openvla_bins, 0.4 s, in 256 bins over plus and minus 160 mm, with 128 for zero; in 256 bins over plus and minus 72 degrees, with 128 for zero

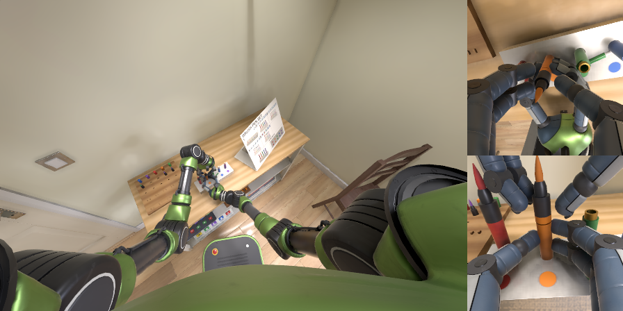R -162 138 951, -59 -62 52, 81 -50 32, 8, tips 0 -13 145, 12 12 146, -12 12 146. L -162 107 916, -15 58 80, 95 -14 28, 20, tips 0 19 145, 12 -18 147, -12 -19 146. Base. Camera 939, 0 -54 -84

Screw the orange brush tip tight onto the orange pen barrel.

128 128 128 128 128 128 0 128 128 128 128 128 128 128 128 128 128 127 129 130 86 65 16 128 123 128 128 134 128 128 134 128 128 128 128
